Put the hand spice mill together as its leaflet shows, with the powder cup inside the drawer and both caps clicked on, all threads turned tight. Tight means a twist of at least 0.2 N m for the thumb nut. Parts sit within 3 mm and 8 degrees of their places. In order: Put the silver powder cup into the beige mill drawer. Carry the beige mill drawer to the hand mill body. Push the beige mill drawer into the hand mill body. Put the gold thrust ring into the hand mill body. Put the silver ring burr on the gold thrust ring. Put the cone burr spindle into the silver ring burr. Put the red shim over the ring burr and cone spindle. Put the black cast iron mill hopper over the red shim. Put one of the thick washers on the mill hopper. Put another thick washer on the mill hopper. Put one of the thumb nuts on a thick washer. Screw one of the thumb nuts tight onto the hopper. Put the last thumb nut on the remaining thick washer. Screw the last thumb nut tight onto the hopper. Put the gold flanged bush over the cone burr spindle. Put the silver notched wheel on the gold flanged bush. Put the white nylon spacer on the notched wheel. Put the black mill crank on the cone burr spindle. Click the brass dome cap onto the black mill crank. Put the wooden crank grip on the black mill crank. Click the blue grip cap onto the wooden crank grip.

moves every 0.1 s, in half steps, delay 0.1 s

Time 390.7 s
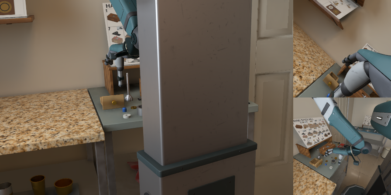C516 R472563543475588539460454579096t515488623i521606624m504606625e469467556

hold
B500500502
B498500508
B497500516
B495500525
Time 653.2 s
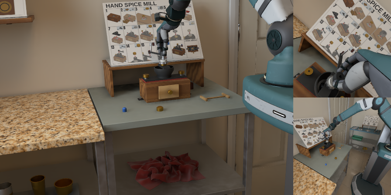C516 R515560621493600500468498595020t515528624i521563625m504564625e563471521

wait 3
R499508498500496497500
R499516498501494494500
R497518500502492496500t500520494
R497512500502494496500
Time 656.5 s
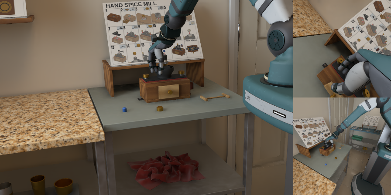C516 R508577597499600501452499588037t515521624i521573625m504573625e559468515

R502568426499492498500
R501564431499492498500
R500550448499494498500
R500536461500496500500
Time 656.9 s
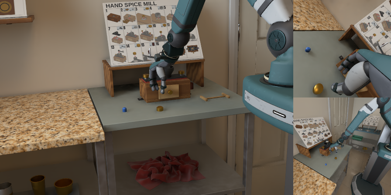C516 R509593580500600500446500584037t515521624i521573625m504573625e555469515

R498524472500498500500
R498518480500498500500
R499510488
R499504496
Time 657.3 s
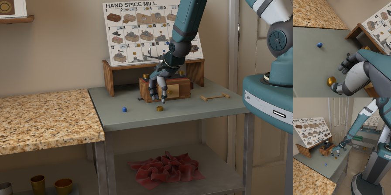C516 R509598575499600500444499583037t515521624i521573625m504573625e554470515

hold
hold
R500520500t500501500m500499500
R502536499
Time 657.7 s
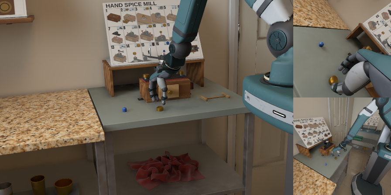C516 R509600575499600500444499583037t515521624i521573625m504573625e553471516

R502538499
R500526500
R500514500500500500500
hold
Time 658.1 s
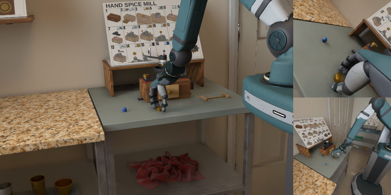C516 R509606575500600500444500583036t515521624i521573625m504572625e551475519

hold
Rt500505500i500495500m500495500
hold
Rt500505500i500495500m500495500
Rt500505500i500495500m500494500
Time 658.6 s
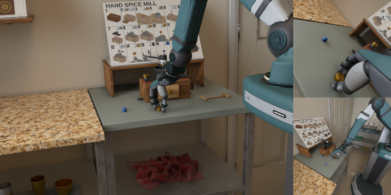C516 R509606575500600500444500583028t515524625i521568625m504568625e551475519

Rt500505500i500495500m500495500
Rt500506500i500494500m500494500
Rt500506500i500494500m500494500
Rt500502499i500499499m500499499
